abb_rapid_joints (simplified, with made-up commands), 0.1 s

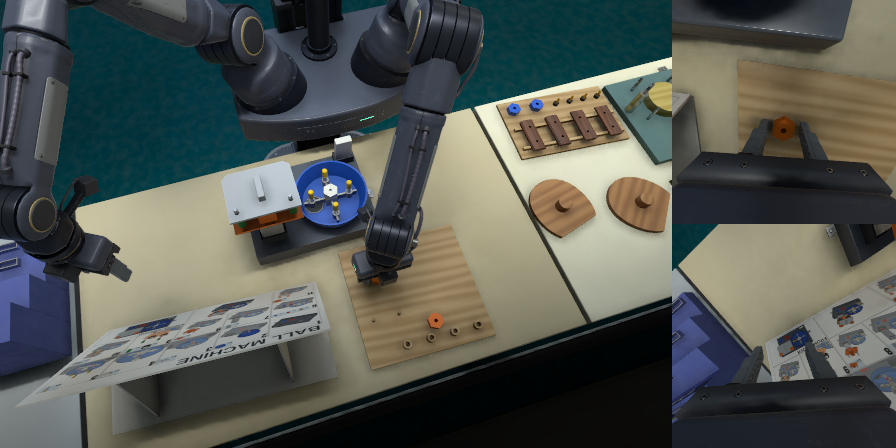R joints 36 26 9 75 -23 70 6, 455 -501 226, 0 0 -100, 47 88 0, 60. L joints -28 70 -10 72 -12 47 34, 535 -26 24, 0 0 -100, -3 100 0, 43. Torso joints 511. Base. Camera 781 -185 913, -40 11 -91, 27 96 0
T_ROB_R: MoveAbsJ [36.2,26.2,8.9,75.3,-22.8,70.2,5.8], v10, fine, tool0;
T_ROB_R: g_MoveTo 60.1;
T_ROB_L: MoveAbsJ [-27.9,70.1,-9.8,71.9,-12.3,47.1,34.4], v10, fine, tool0;
T_ROB_L: g_MoveTo 43.1;
Set_torso [510.6];
Set_base [0.0,0.0,0.0];

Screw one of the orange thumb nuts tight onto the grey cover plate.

T_ROB_L: MoveAbsJ [-28.0,70.1,-9.8,71.9,-12.3,47.2,34.5], v10, fine, tool0;
T_ROB_L: g_MoveTo 3.1;
